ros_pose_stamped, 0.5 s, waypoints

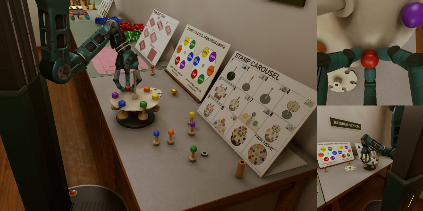R 265 115 967, -1 -1 -100, -90 43 0, 24, tips 0 -21 152, 17 10 152, -17 10 151. Base. Camera 365 -895 1451, 3 87 -49, 100 -2 2
pose: {position: {x: 0.2651, y: 0.1147, z: 0.9671}, orientation: {x: 0.534, y: -0.846, z: 0.002, w: 0.006}}
gripper: {position: 0.0241}
thumb: {thumb_x: 0.0000, thumb_y: -0.0214, thumb_z: 0.1515}
index: {index_x: 0.0174, index_y: 0.0100, index_z: 0.1515}
middle: {middle_x: -0.0170, middle_y: 0.0098, middle_z: 0.1514}
base: {forward: 0.0000, left: 0.0000, turn_left: 0.000}

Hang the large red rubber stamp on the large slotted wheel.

pose: {position: {x: 0.2659, y: 0.1148, z: 0.9686}, orientation: {x: 0.534, y: -0.846, z: 0.002, w: 0.006}}
gripper: {position: 0.0284}
thumb: {thumb_x: 0.0000, thumb_y: -0.0239, thumb_z: 0.1514}
index: {index_x: 0.0194, index_y: 0.0110, index_z: 0.1515}
middle: {middle_x: -0.0185, middle_y: 0.0105, middle_z: 0.1514}
base: {forward: -0.0003, left: 0.0000, turn_left: 0.000}
